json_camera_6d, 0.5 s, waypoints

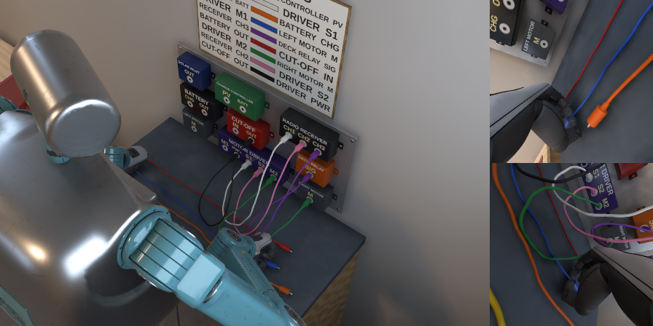R 60 265 1523, 34 74 59, 49 -67 56, 0, tips 18 36 106, 19 54 107, 7 43 72. L -335 20 1741, -28 43 86, -61 61 -51, 0, tips 18 -36 106, 19 -54 107, 7 -44 72. Base. Camera 1308, 0 -67 -74
{"right": {"position": [0.060, 0.265, 1.523], "rotation": [-0.806, -0.095, 0.584, 0.485, -0.671, 0.561], "gripper": 0.000, "thumb": [0.018, 0.036, 0.106], "index": [0.019, 0.054, 0.107], "middle": [0.007, 0.043, 0.072]}, "left": {"position": [-0.335, 0.020, 1.741], "rotation": [0.743, 0.663, -0.090, -0.607, 0.611, -0.508], "gripper": 0.000, "thumb": [0.018, -0.036, 0.106], "index": [0.019, -0.054, 0.107], "middle": [0.007, -0.044, 0.072]}, "base": [0.000, 0.000, 0.000]}

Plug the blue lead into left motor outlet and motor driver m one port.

{"right": {"position": [0.060, 0.245, 1.500], "rotation": [-0.807, -0.093, 0.584, 0.484, -0.670, 0.563], "gripper": 0.000, "thumb": [0.018, 0.037, 0.106], "index": [0.019, 0.052, 0.107], "middle": [0.007, 0.043, 0.068]}, "left": {"position": [-0.336, 0.000, 1.718], "rotation": [0.742, 0.664, -0.088, -0.607, 0.610, -0.509], "gripper": 0.000, "thumb": [0.018, -0.037, 0.106], "index": [0.019, -0.052, 0.107], "middle": [0.007, -0.044, 0.067]}, "base": [0.000, 0.000, 0.000]}
